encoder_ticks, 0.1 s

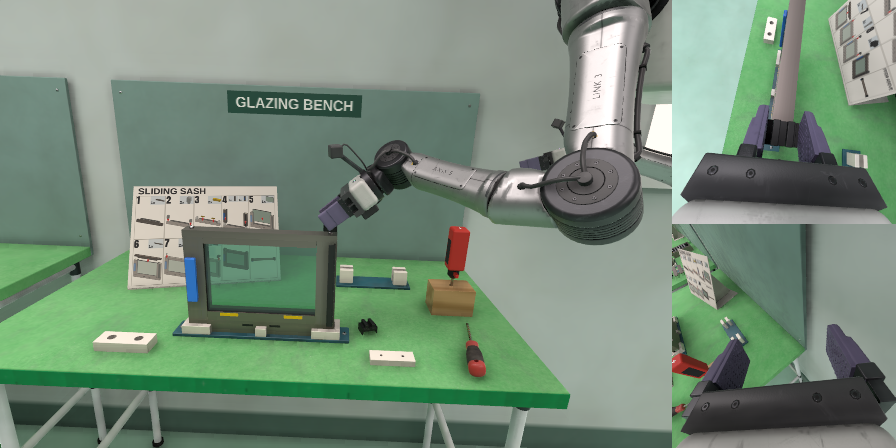R joints -20 31 -33 140 -18 -41 -148, 329 -116 366, 85 40 -34, 42 -91 0, 94. L joints -28 25 23 117 -10 -67 -121, 297 574 277, 38 66 -64, 87 -50 0, 36. Torso joints 682. Base. Camera -320 907 455, 84 -48 -26, -49 -87 4
1822,2398,1671,3635,1841,1587,365,94,1731,2327,2309,3378,1934,1288,674,36,682,0,0,2048

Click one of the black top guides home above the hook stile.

1822,2398,1671,3635,1841,1586,365,94,1735,2325,2304,3373,1929,1291,676,27,682,0,0,2048
